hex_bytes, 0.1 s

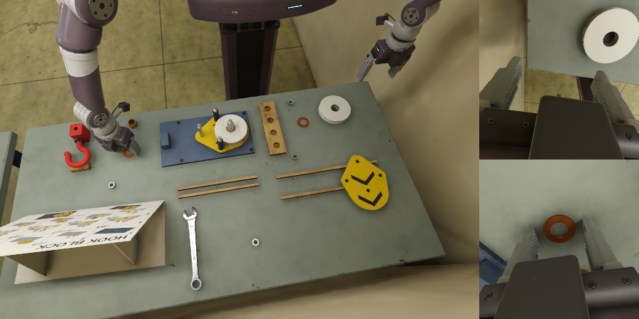R -382 796 383, 1 100 1, -98 1 19, 60. L 436 666 587, 0 100 -1, -99 0 -14, 94. Base. Camera 816, 0 92 40, 100 0 0

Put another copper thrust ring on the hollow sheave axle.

8038018218008008005C28037FF806800800800000800800800
